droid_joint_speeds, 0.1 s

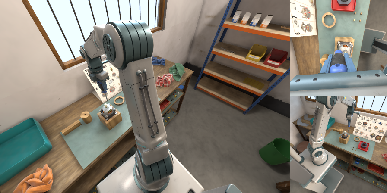R joints 20 22 20 99 -8 61 -103, 551 -38 299, 0 -1 -100, -96 -28 0, 31. Torso joints 589. Base. Camera -14 100 780, 53 -43 -73, -63 -77 0

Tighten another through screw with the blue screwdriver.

[0.23, 0.05, 0.31, 0.02, -0.15, -0.02, -1.55, 0.81, 0.000, 0.000, 0.000, 0.00]
